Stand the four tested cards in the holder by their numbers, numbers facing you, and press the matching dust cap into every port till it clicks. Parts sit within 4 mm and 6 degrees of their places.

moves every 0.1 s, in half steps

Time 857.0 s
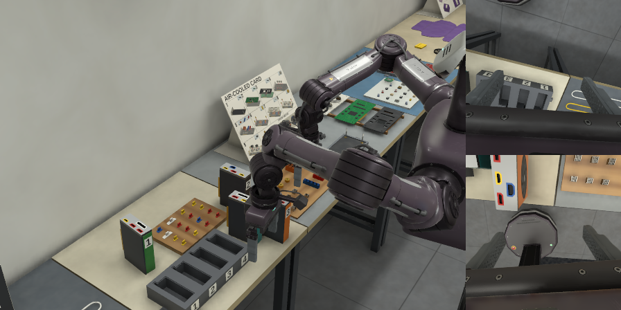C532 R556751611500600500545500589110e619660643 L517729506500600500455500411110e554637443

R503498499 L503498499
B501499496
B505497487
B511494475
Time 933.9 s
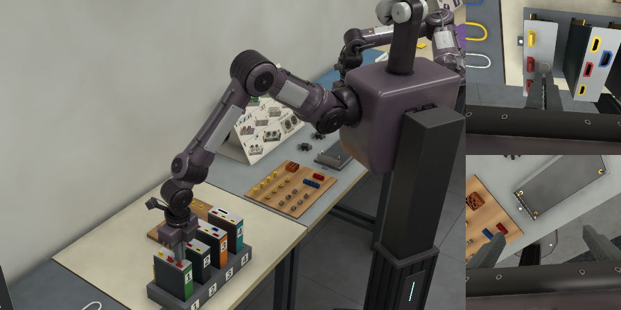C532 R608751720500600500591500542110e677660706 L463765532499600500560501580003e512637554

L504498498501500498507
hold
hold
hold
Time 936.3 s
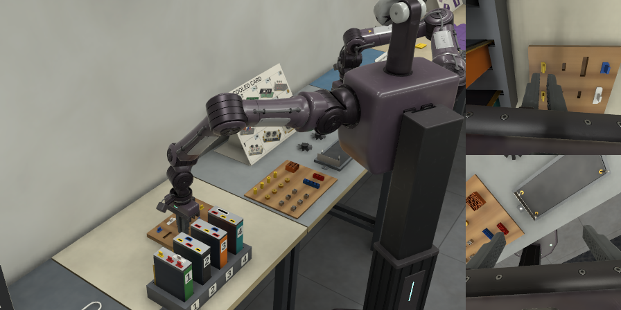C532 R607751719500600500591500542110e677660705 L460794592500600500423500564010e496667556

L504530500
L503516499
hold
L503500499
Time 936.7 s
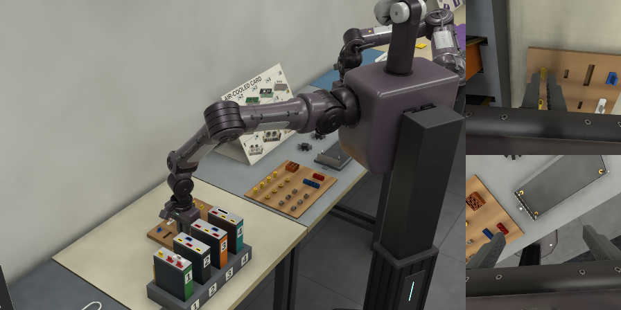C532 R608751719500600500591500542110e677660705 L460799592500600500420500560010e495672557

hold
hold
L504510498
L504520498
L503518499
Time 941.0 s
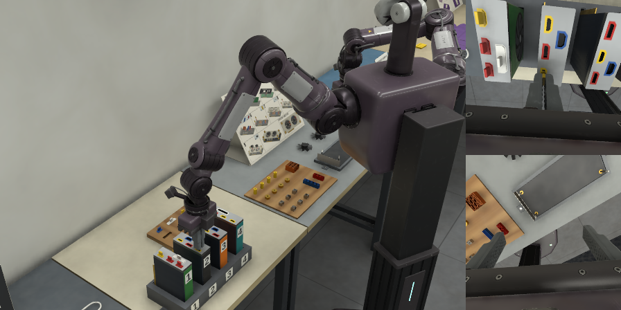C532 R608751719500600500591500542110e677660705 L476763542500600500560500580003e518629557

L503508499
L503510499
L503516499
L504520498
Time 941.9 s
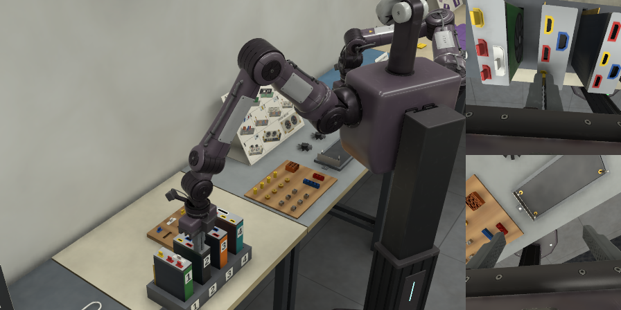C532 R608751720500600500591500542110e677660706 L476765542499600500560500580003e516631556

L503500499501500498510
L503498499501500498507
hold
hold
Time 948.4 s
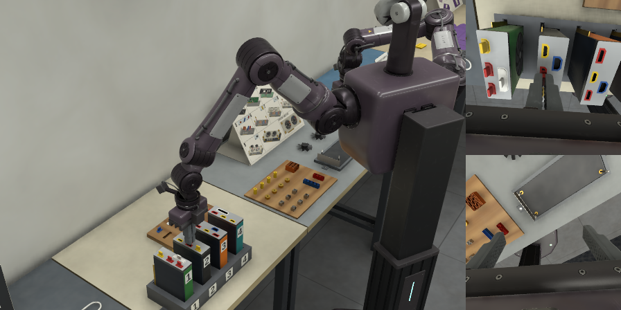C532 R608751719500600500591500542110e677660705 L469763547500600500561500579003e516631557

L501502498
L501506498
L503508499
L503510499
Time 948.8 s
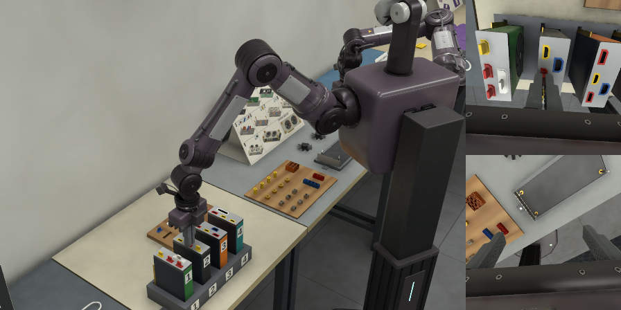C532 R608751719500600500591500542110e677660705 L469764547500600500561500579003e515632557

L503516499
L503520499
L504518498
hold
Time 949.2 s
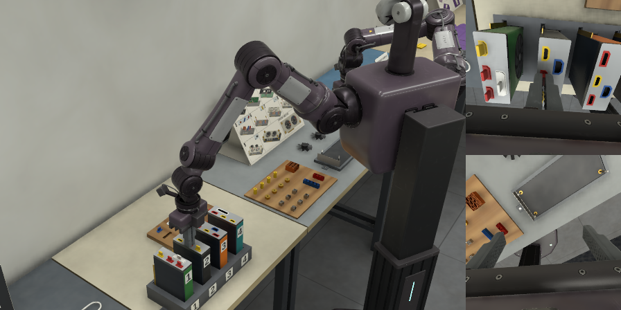C532 R608751720500600500591500542110e677660706 L469765547499600500561501580003e514633556

hold
hold
L503508499
L503500499501500498510
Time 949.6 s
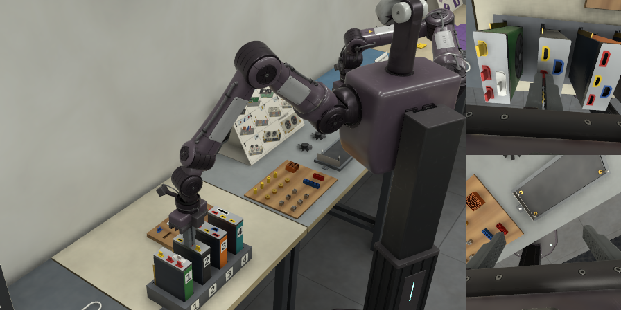C532 R608751720500600500591500542110e677660706 L469765547499600500561501580003e514633556

L503498499501500498507
hold
hold
L505496499
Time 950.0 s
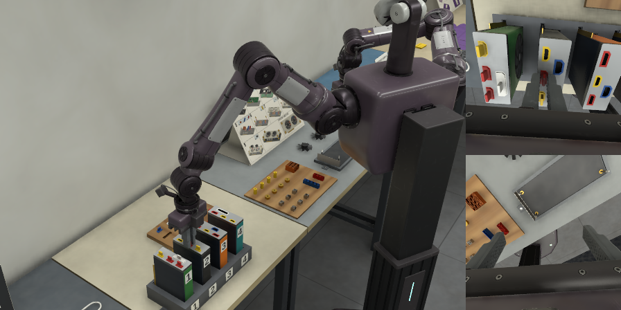C532 R607751719500600500591500542110e677660705 L469765547500600500561500580010e514633556

L505484499
L501474505500498500500
L496474545500486500500
L491480585500472500500
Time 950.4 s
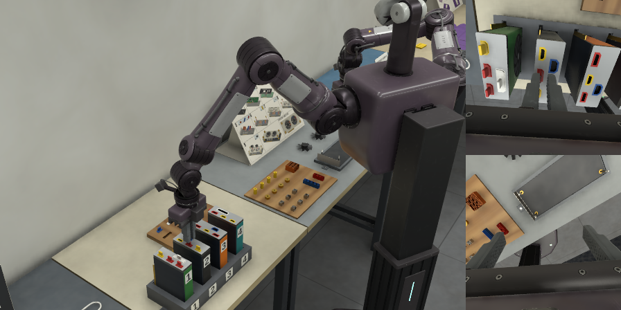C532 R608751719500600500591500542110e677660705 L468761551500600500557500582010e516630557

L486494608500456500500
L486510616500444500500
L486524616500440500500
L486532613499440502500
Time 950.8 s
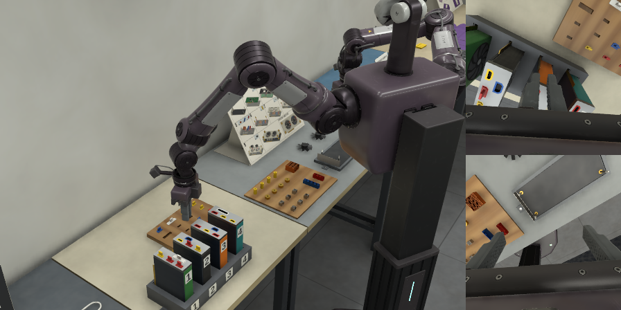C532 R608751720500600500591500542110e677660705 L465763576500600500521500598010e512635558

L488542609499440502500
L488548609500440500500
L487554607500440500500
L487556602501440503500
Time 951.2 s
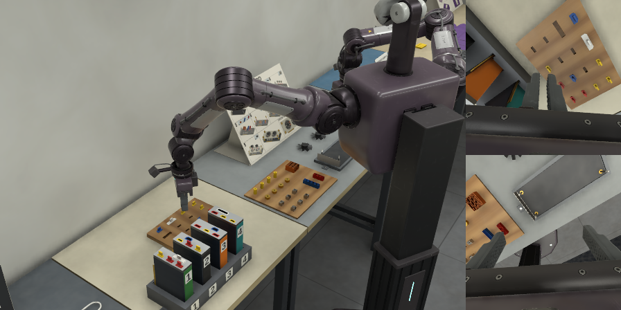C532 R608751719500600500591500542110e677660705 L461774601500600500476501597010e499653560

L491550585501448503500
L494542569502458501500
L493540559502462501500
L494544557500458500500e504684516
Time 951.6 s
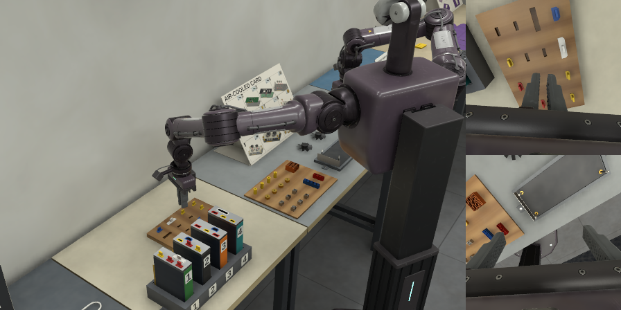C532 R608751719500600500591500542110e677660705 L458784618500600500443499582010e493683560

L498552562500452500500e508652549
L500550566500460500500e504596563
L500544551499472502500e503558558
L500528531501484503500
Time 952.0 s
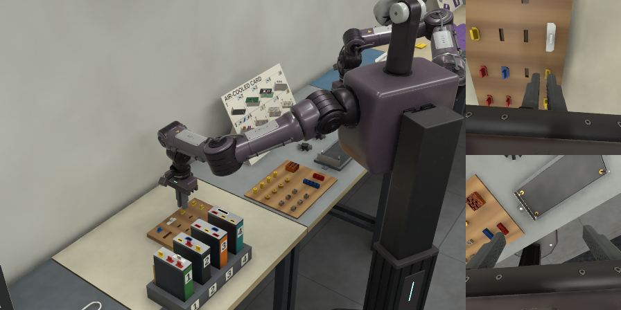C532 R607751720500600500591500542110e677660705 L457796630500600499421501562010e494706570

L503518511
L502508501
hold
hold
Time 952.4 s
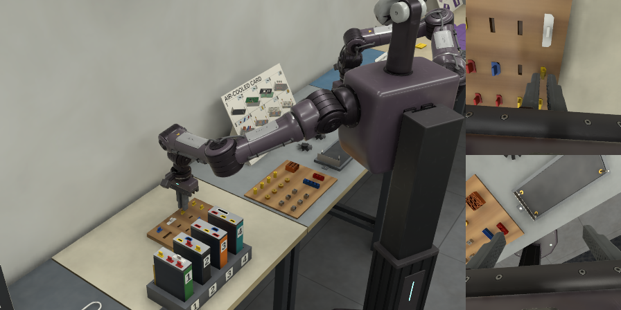C532 R608751719500600500591500542110e677659705 L457799632500600500420500560010e494708572

L503498499
hold
L504506498
L504518498
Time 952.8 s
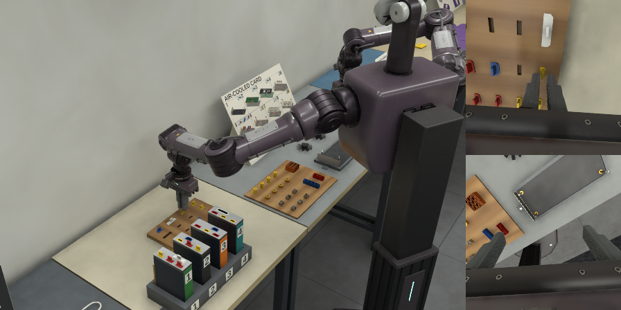C532 R608751720500600500591500542110e677660705 L456799632500600500420500560010e495708572

L504520498
L503512499500500500490
hold
hold
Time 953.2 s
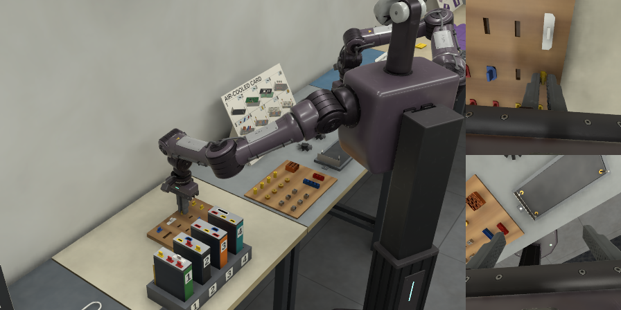C532 R607751719500600500591500542110e677660705 L457803632500600500420500560010e495710573

hold
L502498497
hold
hold
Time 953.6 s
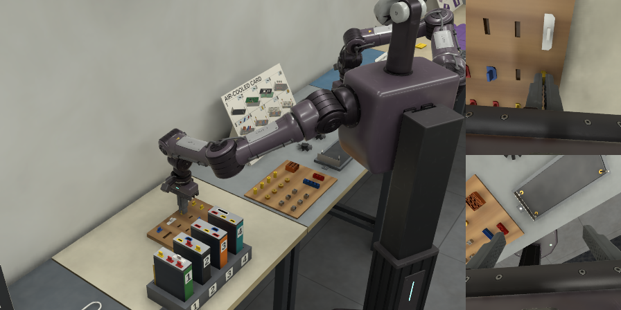C532 R608751719500600500591500542110e677660705 L457803632500600500420500560003e495710573

L504488498
L504472498
L503454479500510500500
L506440452500524500500
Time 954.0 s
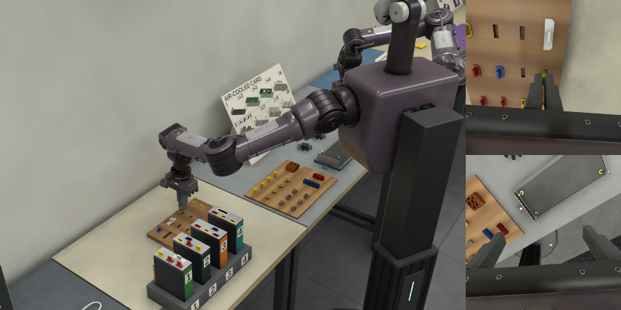C532 R607751720500600500591500542110e677660705 L457796629500600500423500564003e494706570

L506432431500538500500
L507430422500548500500
L507430418500554500500e501340468
L510432410500558500500e516328484
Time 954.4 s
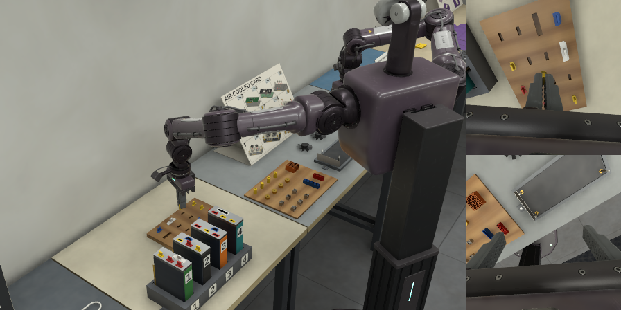C532 R607751719500600500591500542110e677660705 L458781612499600499453500588003e493677560

L509432403501558498500e534348486
L510434398501558498500
L508442393500560500500
L508448390500560500500
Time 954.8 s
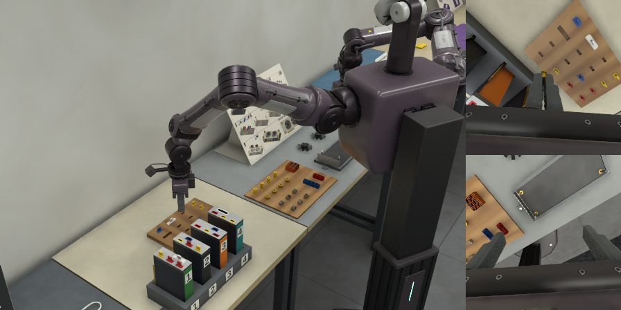C532 R608751719500600500591500542110e677660705 L460768590500600500497500600003e503648557

L508454390500560500500
L509460389500560500500
L509470391500560500500
L509480400500558500500
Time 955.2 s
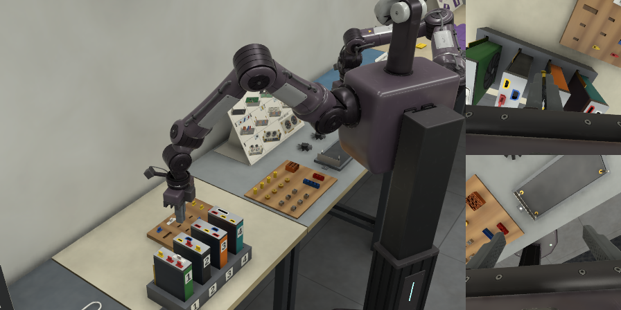C532 R608751719500600500591500542110e677660706 L461761566500600501541500591003e513634556

L508492414500548500500
L506502431500534500500
L505510454499520502500
L504512474499508502500
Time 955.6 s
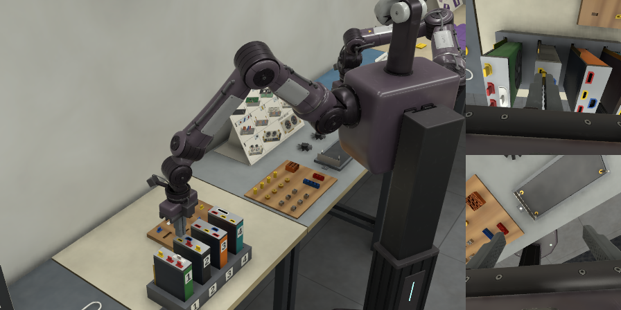C532 R607751719500600500591500542110e677660706 L462762553500600500561500580003e514633556

L503510490500502500500
hold
hold
hold
L504500498
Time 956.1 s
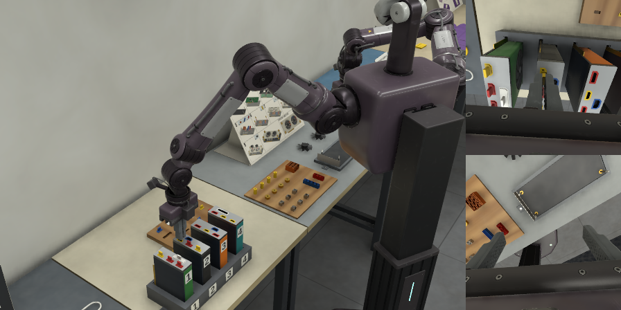C532 R608751719500600500591500542110e677660706 L462763552500600500561500579003e514634556

L502504497
L501508498
L503510499
L503516499
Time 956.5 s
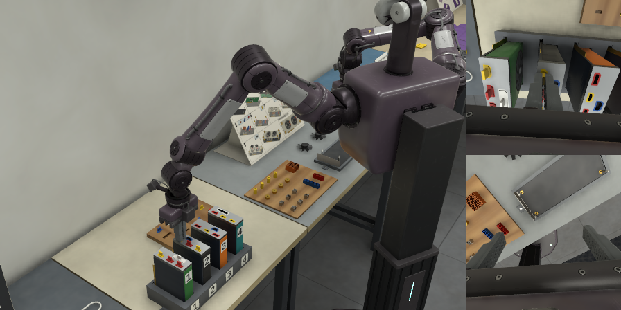C532 R608751719500600500591500542110e677660705 L462765552500600500561500579003e513635555

L503518499
L503516499
hold
L503516499
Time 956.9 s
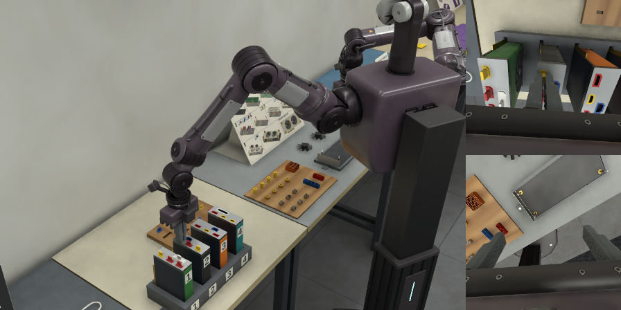C532 R608751720500600500591500542110e677659706 L462765552499600500561500579003e512636555

hold
hold
L503508499
L503500499498500499510
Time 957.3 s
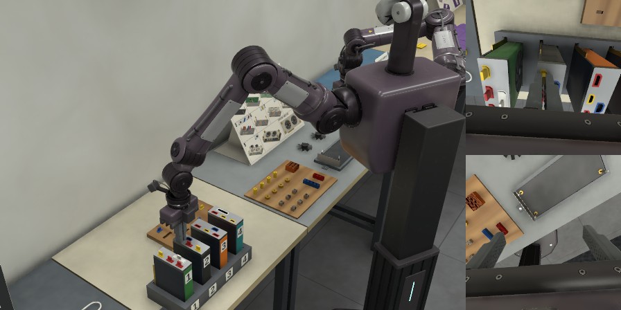C532 R608751719500600500591500542110e677660706 L462765552500600500561500579003e512636555

L503498499500500500507
hold
hold
L503498499500500500500
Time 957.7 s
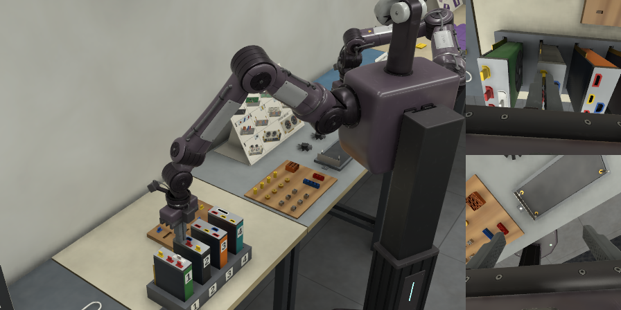C532 R608751719500600500591500542110e677660705 L462765552500600500561500579003e512635555

hold
hold
hold
hold
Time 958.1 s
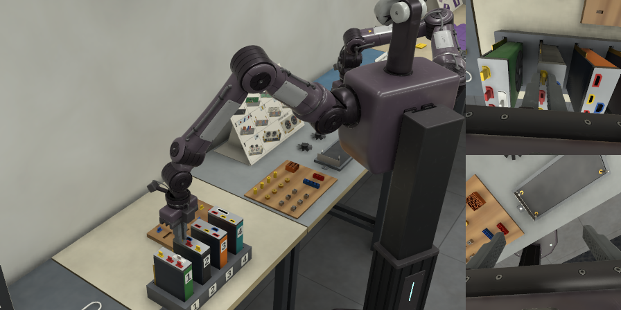C532 R607751719500600500591500542110e677660705 L462765552500600500561500579010e512635555

hold
L504496498
L504486498
L502474504500498500500
L492466528500486500500
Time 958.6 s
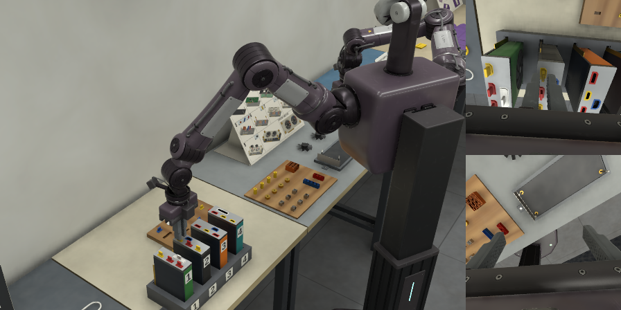C532 R608751719500600500591500542110e677660705 L462761553500600500559500581010e514634556

L481468554500472500500
L472484574500456500500
L466506584500444500500
L466526584500440500500
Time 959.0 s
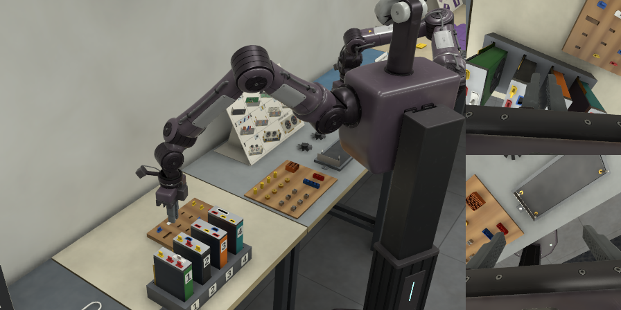C532 R608751720500600500591500542110e677660706 L455760570500600500527500596010e511636556

L468538581500440500500
L471546576500440500500
L473554572499440502500
L474560571499440502500
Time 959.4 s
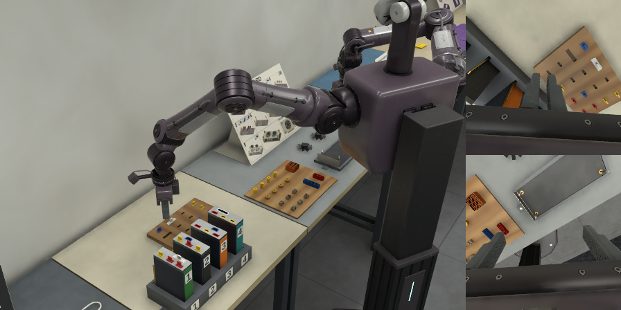C532 R607751719500600500591500542110e677659705 L447772587500600500481500598010e501651558

L475562569500440500500
L474566566502440501500
L474568562501440503500
L482564550499442502500
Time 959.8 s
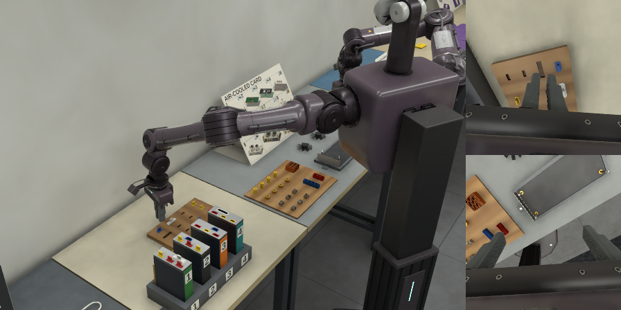C532 R607751720500600500591500542110e677659705 L441787602500600500439500579010e493678560

L488560539500446500500
L494550534500460500500
L498538527499476502500
L501524514499490502500
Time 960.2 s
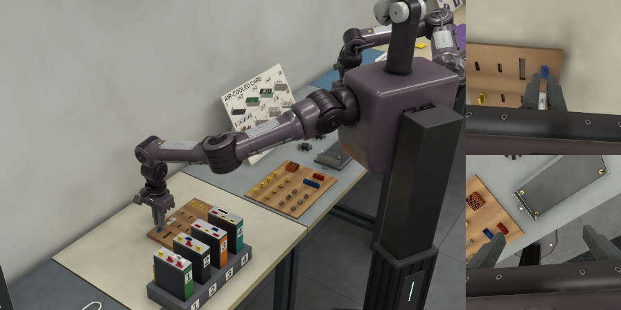C532 R607751719500600500591500542110e677659705 L439797608500600499420501560010e494701566

L501512505
L503504499
hold
hold
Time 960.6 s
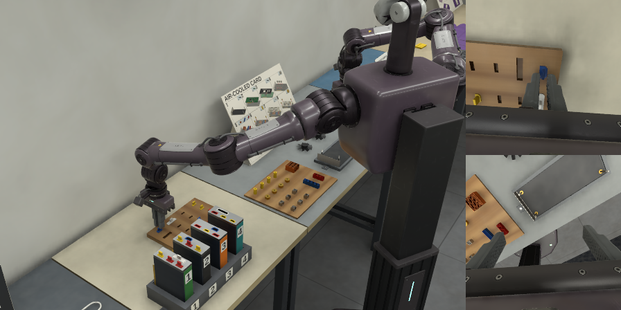C532 R608751719500600500591500542110e677659705 L439799608500600500420500560010e494703567

hold
L504508498500498500500
L504520498
L503518499
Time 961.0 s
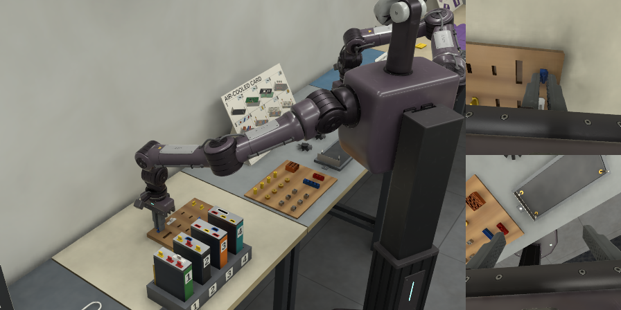C532 R608751719500600500591500542110e677659705 L439802608500600499420501560010e494705568

L503508499502500501490
hold
hold
hold
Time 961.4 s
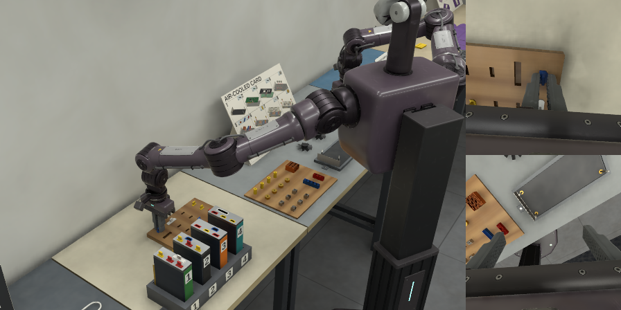C532 R608751719500600500591500542110e677659705 L438803608500600500420500560006e494705568

hold
hold
L503496499
L503486499
L505470496500502500500
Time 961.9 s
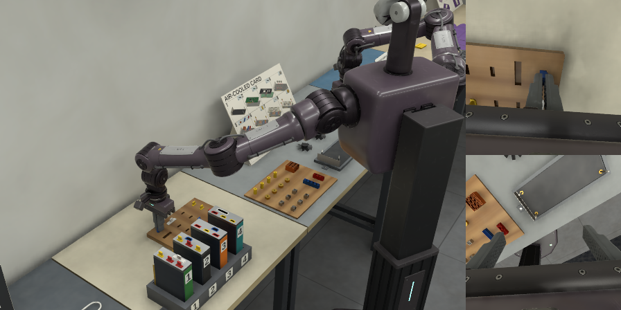C532 R607751719500600500591500542110e677659705 L438802608500600500420500560003e494705568

L511452481500514500500
L520440463499528502500
L525432454501542503500
Re495502501 L533430450500552500500e498344480
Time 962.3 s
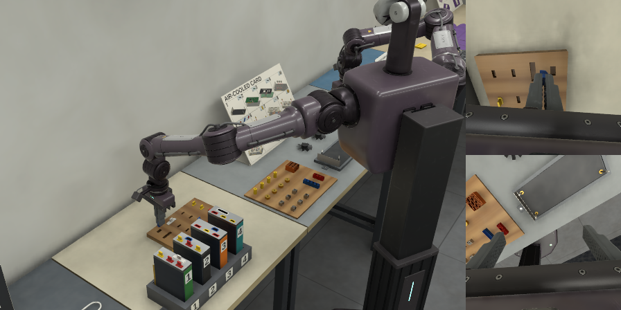C532 R607751719500600500591500542110e677659705 L441790602499600500433499574003e493686560

L539430444501558498500e512352491
L538428434501558498500e528366491
L542434427499560497500e536388494
L543438425499560497500
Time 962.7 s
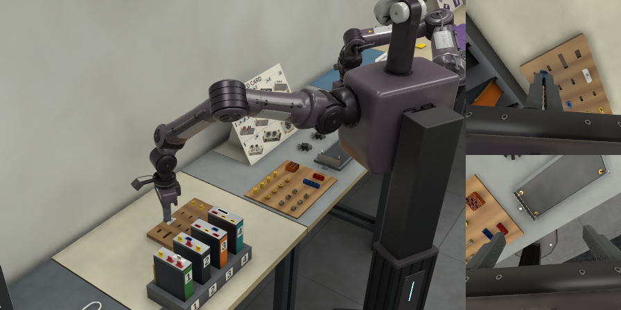C532 R608751720500600500591500542110e677660705 L449775589500600500472500596003e499655558

L541442424500560500500
L542446423500560500500
L543454421500560500500
L543460421500560500500
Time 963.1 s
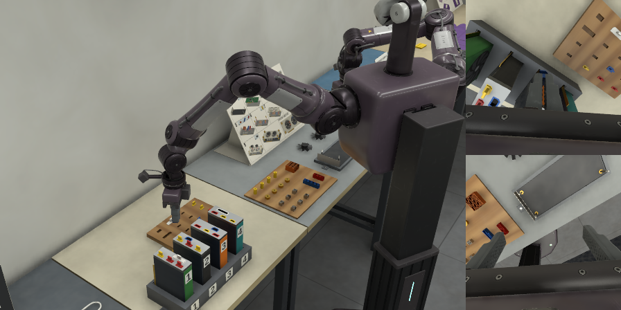C532 R608751719500600500591500542110e677660705 L458764572500600500518500598003e510637557

L544470424500558500500
L541482429500556500500
L533496441501544498500
L525508454501528498500
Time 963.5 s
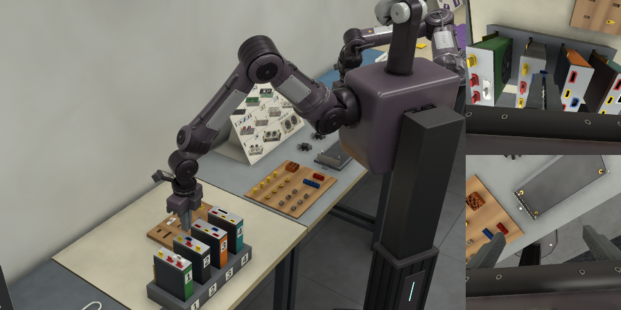C532 R608751719500600500591500542110e677660705 L467760557500600501555500583003e517630558

L515514472500514500500
L507512488499506502500
L504506498
hold
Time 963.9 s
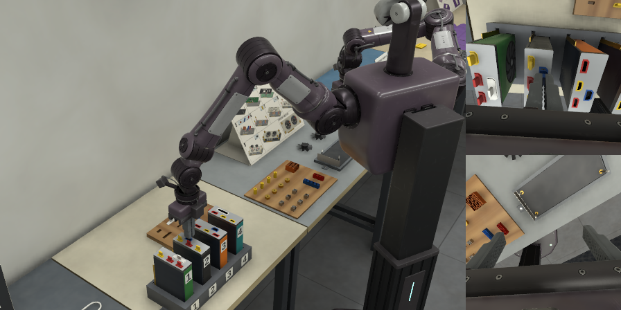C532 R607751719500600500591500542110e677660705 L468763554500600500561500579003e516631557

hold
hold
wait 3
L501498498
hold
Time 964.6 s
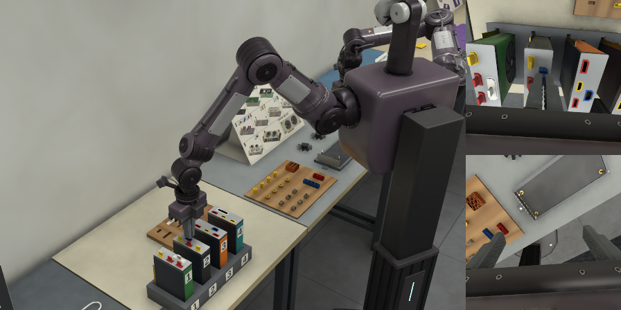C532 R608751719500600500591500542110e677660705 L468763554500600500561500579003e516631557

hold
L503502499
L503506499
L501508498
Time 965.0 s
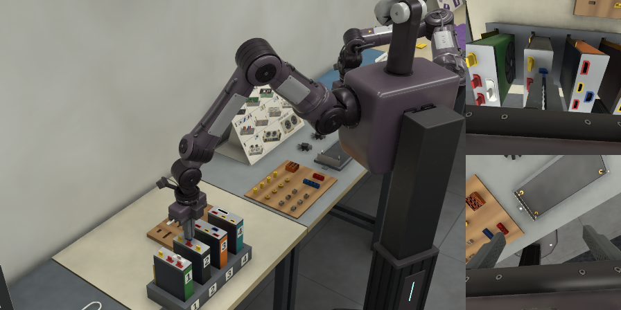C532 R608751719500600500591500542110e677660705 L468764554500600500561500579003e515631557

L502510497
L503516499500500500500
L503520499
L503518499
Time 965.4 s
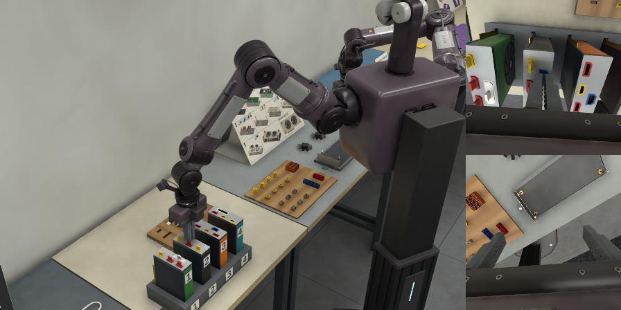C532 R608751720500600500591500542110e677660705 L468765553499600500561500579003e514633557

hold
hold
hold
L503508499
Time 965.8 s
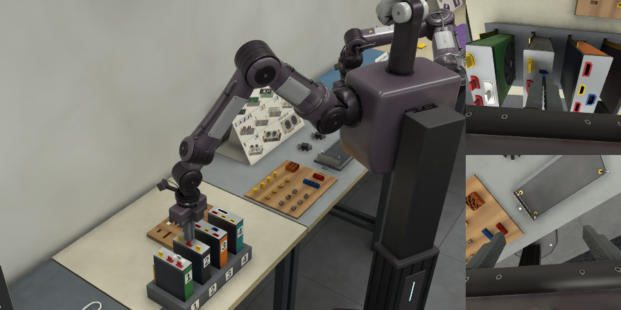C532 R608751720500600500591500542110e677660706 L468765553499600500561500579003e514633557

L503500499501500498510
L503498499501500498507
hold
hold
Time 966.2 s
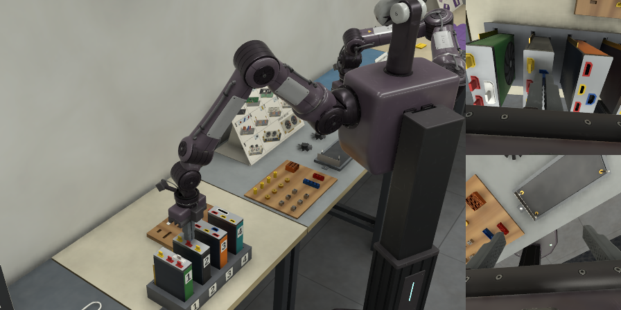C532 R607751719500600500591500542110e677660705 L468765553500600501561499579003e514633557

hold
hold
hold
L501488498
L504476505500498500500
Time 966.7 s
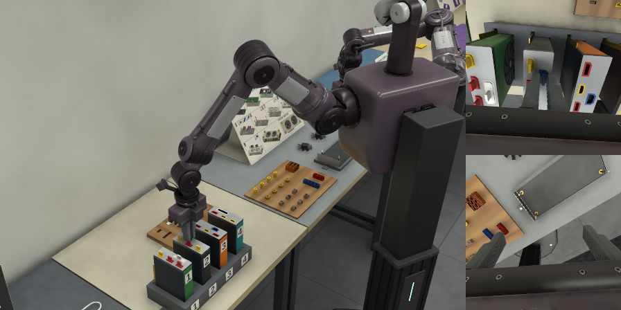C532 R607751719500600500591500542110e677660705 L468764554500600501561499579010e515632557

L516474543500486500500
L526478585500470500500
L531486607499456502500
L532494613500446500500
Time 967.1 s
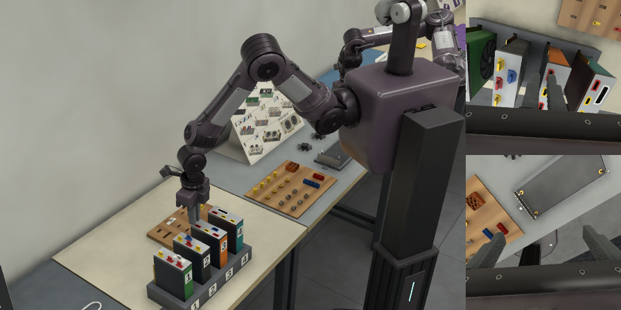C532 R608751719500600500591500542110e677660705 L472760569500600500543500590010e518629558

L531506612500440500500
L530514609500438500500
L530522609500438500500
L531530607500440500500
